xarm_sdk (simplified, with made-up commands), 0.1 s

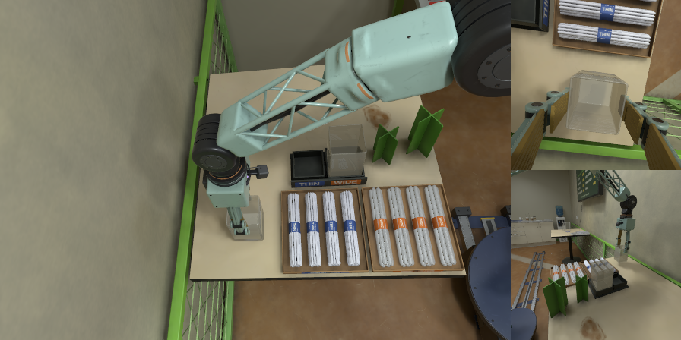R 1021 -72 148, 1 0 -100, 1 100 0, 85. Camera 856 324 1070, 13 -49 -86, -99 -2 -13
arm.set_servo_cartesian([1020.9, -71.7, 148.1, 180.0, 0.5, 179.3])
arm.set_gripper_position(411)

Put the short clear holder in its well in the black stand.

arm.set_servo_cartesian([991.6, -105.7, 171.1, 179.8, 0.3, 179.3])
arm.set_gripper_position(399)
